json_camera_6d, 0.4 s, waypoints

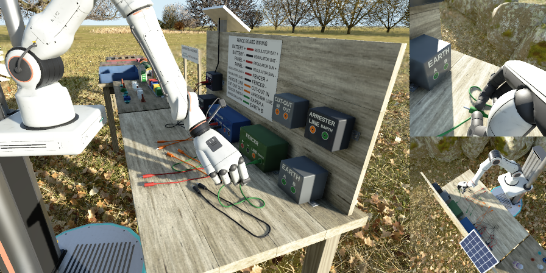R 107 141 782, 36 75 56, 44 39 -81, 0, tips 24 52 154, 26 78 157, 9 64 88, -14 61 78, -31 60 72. Base. Camera 495, 0 -91 -42
{"arm": {"position": [0.107, 0.141, 0.782], "rotation": [0.822, -0.537, 0.189, 0.440, 0.388, -0.810], "gripper": 0.000, "thumb": [0.024, 0.052, 0.154], "index": [0.026, 0.078, 0.157], "middle": [0.009, 0.064, 0.088], "ring": [-0.014, 0.061, 0.078], "little": [-0.031, 0.060, 0.072]}, "base": [0.000, 0.000, 0.000]}

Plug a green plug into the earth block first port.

{"arm": {"position": [0.161, 0.162, 0.762], "rotation": [0.879, -0.472, 0.069, 0.298, 0.430, -0.852], "gripper": 0.000, "thumb": [0.027, 0.074, 0.142], "index": [0.031, 0.056, 0.143], "middle": [0.009, 0.064, 0.088], "ring": [-0.014, 0.061, 0.078], "little": [-0.030, 0.059, 0.072]}, "base": [0.000, 0.000, 0.000]}
